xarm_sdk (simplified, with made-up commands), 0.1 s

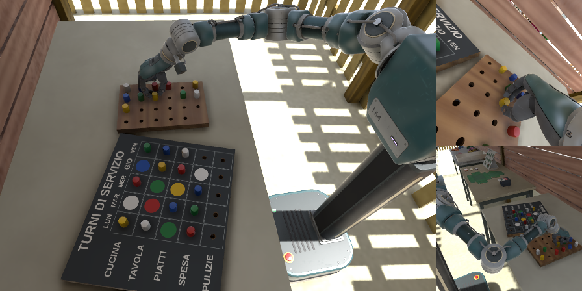R 615 -364 49, 0 0 -100, 100 -5 0, 15, tips 15 32 124, 24 64 125, 7 61 126, -10 40 66, -21 39 59. Base. Camera 574 315 715, -16 -55 -82, -98 18 7
arm.set_servo_cartesian([615.1, -363.8, 49.0, 179.9, 0.1, 87.4])
arm.set_gripper_position(135)
arm.move_thumb(15.3, 32.1, 124.4)
arm.move_index(23.8, 63.6, 125.4)
arm.move_middle(6.6, 61.2, 125.5)
arm.move_ring(-10.1, 40.3, 66.0)
arm.move_little(-21.3, 38.9, 59.5)
base.move(0.0, 0.0, 0.0)

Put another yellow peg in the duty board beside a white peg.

arm.set_servo_cartesian([614.8, -362.9, 43.2, 179.9, 0.1, 87.3])
arm.set_gripper_position(120)
arm.move_thumb(15.3, 31.9, 124.3)
arm.move_index(23.8, 62.6, 124.4)
arm.move_middle(6.6, 59.3, 124.5)
arm.move_ring(-10.1, 40.3, 66.1)
arm.move_little(-20.9, 39.0, 59.3)
